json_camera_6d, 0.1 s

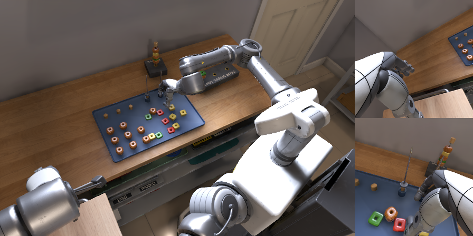R -68 -80 1165, -38 64 67, -35 -77 53, 22, tips 15 24 122, 17 77 124, 7 47 80, -11 43 71. L -281 191 637, -6 59 80, 69 61 -40, 104, tips 9 10 133, 25 -112 135, 6 -113 135, -11 -113 131. Camera 967, 6 -59 -80
{"right": {"position": [-0.068, -0.080, 1.165], "rotation": [-0.855, 0.033, -0.517, -0.353, -0.768, 0.535], "gripper": 0.022, "thumb": [0.015, 0.024, 0.122], "index": [0.017, 0.077, 0.124], "middle": [0.007, 0.047, 0.080], "ring": [-0.011, 0.043, 0.071]}, "left": {"position": [-0.281, 0.191, 0.637], "rotation": [0.723, -0.528, 0.446, 0.688, 0.609, -0.395], "gripper": 0.104, "thumb": [0.009, 0.010, 0.133], "index": [0.025, -0.112, 0.135], "middle": [0.006, -0.113, 0.135], "ring": [-0.011, -0.113, 0.131]}}

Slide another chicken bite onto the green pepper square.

{"right": {"position": [-0.092, -0.065, 1.167], "rotation": [-0.867, 0.009, -0.498, -0.320, -0.776, 0.544], "gripper": 0.021, "thumb": [0.015, 0.024, 0.122], "index": [0.017, 0.077, 0.123], "middle": [0.007, 0.047, 0.080], "ring": [-0.011, 0.043, 0.071]}, "left": {"position": [-0.281, 0.191, 0.637], "rotation": [0.723, -0.528, 0.445, 0.688, 0.610, -0.394], "gripper": 0.104, "thumb": [0.009, 0.010, 0.133], "index": [0.025, -0.112, 0.135], "middle": [0.006, -0.113, 0.135], "ring": [-0.011, -0.113, 0.131]}}
